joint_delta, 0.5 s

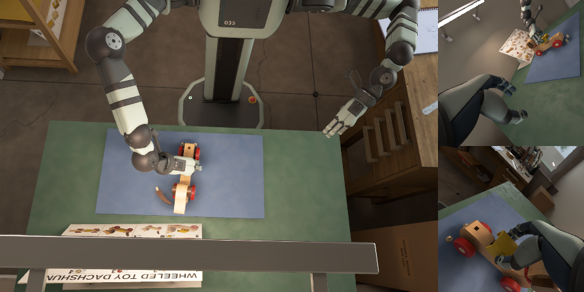R joints 108 31 42 75 19 -50 -105, 531 -161 93, -15 1 -99, 9 100 0, 39, tips 13 12 105, 20 64 105, 6 64 105, -9 36 46. L joints 145 102 43 126 46 -8 -98, 426 287 184, 24 -23 -94, -72 61 -33, 42, tips 13 -12 105, 20 -67 105, 6 -66 105, -8 -34 56. Torso joints 790. Base. Camera 793 -115 1065, -32 6 -95, 0 100 6

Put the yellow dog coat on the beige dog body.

R479482494474494488496485t502516498i499493499m499492498r500500500 L500500500500500500500499t500500500i500500500m500500500r500500500 B500500500
